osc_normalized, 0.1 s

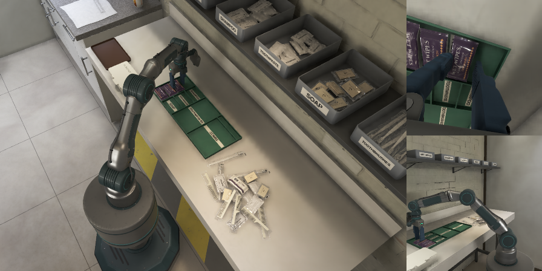R 583 357 30, 1 1 -100, 100 1 1, 44. Base. Camera -61 -843 1422, 32 49 -81, 84 -55 0

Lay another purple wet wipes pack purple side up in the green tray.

[0.011, -0.001, -0.002, -0.002, 0.034, 0.000, 0.03, 0.000, 0.000, 0.000]
